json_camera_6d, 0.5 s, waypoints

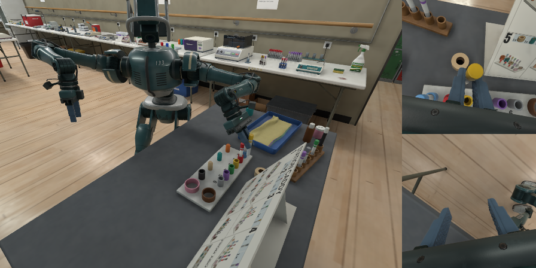R -544 -75 872, -3 92 39, -26 -38 89, 60. L 188 40 780, 48 87 7, -65 42 -64, 12. Base. Camera 1333, 1 -84 -55
{"right": {"position": [-0.544, -0.075, 0.872], "rotation": [-0.966, 0.075, -0.246, -0.256, -0.383, 0.888], "gripper": 0.060}, "left": {"position": [0.188, 0.040, 0.780], "rotation": [0.585, -0.260, -0.768, -0.651, 0.415, -0.636], "gripper": 0.012}, "base": [0.000, 0.000, 0.000]}

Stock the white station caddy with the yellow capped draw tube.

{"right": {"position": [-0.544, -0.075, 0.872], "rotation": [-0.966, 0.075, -0.246, -0.256, -0.383, 0.888], "gripper": 0.060}, "left": {"position": [0.156, 0.053, 0.799], "rotation": [0.585, -0.258, -0.769, -0.651, 0.415, -0.635], "gripper": 0.010}, "base": [0.000, 0.000, 0.000]}
